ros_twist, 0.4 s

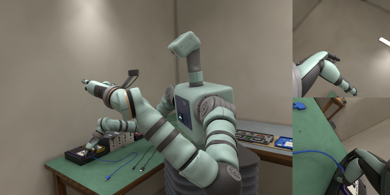R 551 -278 36, 15 -15 -98, 79 62 2, 3, tips 14 27 90, 15 49 92, 5 37 53. L 453 215 496, -7 -100 5, -98 6 -21, 61, tips 13 11 103, 13 -89 104, 5 -37 63. Base. Camera 431 950 566, -17 -97 -17, -98 18 -5

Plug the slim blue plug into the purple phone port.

right_twist: {linear: {x: 0.009, y: -0.009, z: 0.001}, angular: {x: 0.00, y: 0.00, z: 0.00}}
right_gripper: {position: 0.000}
right_thumb: {thumb_x: 0.000, thumb_y: 0.000, thumb_z: 0.000}
right_index: {index_x: 0.000, index_y: 0.000, index_z: 0.000}
right_middle: {middle_x: 0.000, middle_y: 0.000, middle_z: 0.000}
left_twist: {linear: {x: 0.000, y: 0.000, z: 0.000}, angular: {x: 0.00, y: 0.00, z: 0.00}}
left_gripper: {position: 0.061}
left_thumb: {thumb_x: 0.000, thumb_y: 0.000, thumb_z: 0.000}
left_index: {index_x: 0.000, index_y: 0.000, index_z: 0.000}
left_middle: {middle_x: 0.000, middle_y: 0.000, middle_z: 0.000}
cmd_vel: {linear: {x: 0.000, y: 0.000}, angular: {z: 0.000}}
